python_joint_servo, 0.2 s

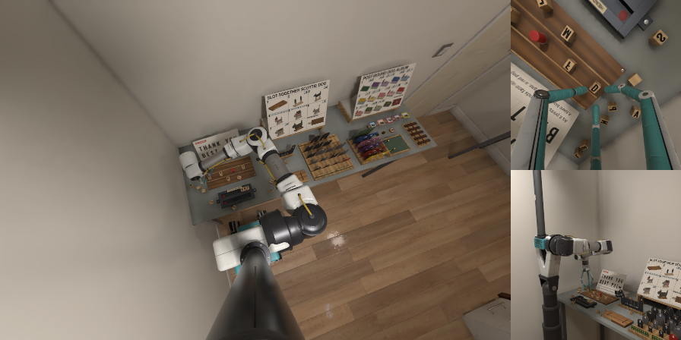R joints 83 -2 -109 92 78 -75 -4, 486 169 69, 7 -6 -100, -20 98 -7, 40, tips 0 -26 199, 23 13 200, -22 13 199. Torso joints 480. Base. Camera 31 -20 1139, 34 -11 -93, -31 -95 0
arm.servo_j([1.451, -0.032, -1.904, 1.601, 1.364, -1.313, -0.075])
arm.gripper.move(0.040)
arm.move_thumb(0.000, -0.026, 0.199)
arm.move_index(0.023, 0.013, 0.200)
arm.move_middle(-0.022, 0.013, 0.199)
torso.move(0.480)
base.move(0.000, 0.000, 0.000)

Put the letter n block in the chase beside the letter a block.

arm.servo_j([1.388, -0.170, -1.857, 1.298, 1.347, -1.258, 0.057])
arm.move_index(0.024, 0.014, 0.199)
arm.move_middle(-0.022, 0.012, 0.199)
